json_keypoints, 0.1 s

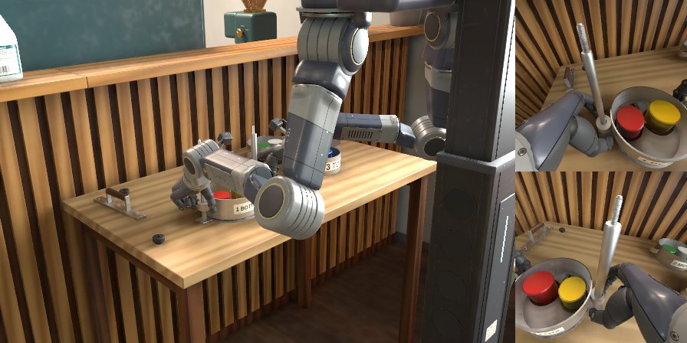R 464 55 44, 8 47 -88, 99 -16 0, 44, tips 15 17 124, 24 76 125, 6 76 125, -10 40 61, -21 39 55. L 464 236 43, 9 -46 -88, -98 -18 0, 44, tips 15 -17 124, 24 -76 125, 6 -76 125, -10 -40 61, -21 -39 55. Base. Camera -542 967 579, 69 -63 -34, -68 -73 -2
{"right": {"points": [454.1, -1.1, 149.4, 432.3, 60.2, 43.7, 495.0, 49.8, 43.8], "thumb": [15.4, 17.3, 124.1], "index": [24.3, 75.9, 125.4], "middle": [6.1, 75.8, 125.2], "ring": [-10.0, 40.0, 61.2], "little": [-21.4, 38.8, 55.3]}, "left": {"points": [453.2, 292.1, 149.0, 432.3, 230.7, 43.2, 494.8, 242.2, 43.2], "thumb": [15.1, -17.4, 124.3], "index": [23.9, -76.1, 125.3], "middle": [5.9, -75.8, 124.8], "ring": [-9.5, -40.2, 61.4], "little": [-21.4, -39.1, 55.4]}, "base": [0.0, 0.0, 0.000]}

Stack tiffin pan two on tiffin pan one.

{"right": {"points": [453.6, -4.4, 151.8, 431.5, 56.9, 46.1, 494.7, 46.4, 46.2], "thumb": [15.5, 16.9, 124.1], "index": [23.3, 75.9, 125.4], "middle": [6.1, 76.0, 125.2], "ring": [-10.0, 40.0, 65.2], "little": [-21.1, 39.5, 57.2]}, "left": {"points": [453.8, 295.9, 152.3, 432.6, 234.4, 46.5, 495.6, 246.1, 46.5], "thumb": [15.2, -16.9, 124.3], "index": [23.9, -76.3, 125.2], "middle": [5.9, -76.0, 124.8], "ring": [-9.5, -40.2, 65.4], "little": [-21.4, -39.1, 57.4]}, "base": [0.0, -0.1, 0.000]}
